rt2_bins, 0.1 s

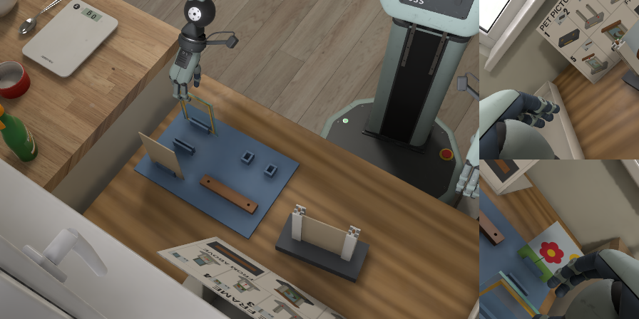R 406 -468 184, 0 0 -100, 99 -15 0, 30, tips 12 18 104, 20 61 106, 5 61 105, -8 34 55. L 436 171 303, 0 0 -100, -100 0 0, 81, tips 13 10 103, 18 -89 104, 3 -89 105, -11 -90 102. Base. Camera 1041 47 1311, -40 -26 -88, -42 91 -8

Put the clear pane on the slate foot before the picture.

0 128 129 128 128 128 128 161 128 128 128 128 128 128 128 128 128 128 128 128 128 128 128 128 128 128 0 128 128 128 128 128 128 128 128 128 128 128 128 128 128 128
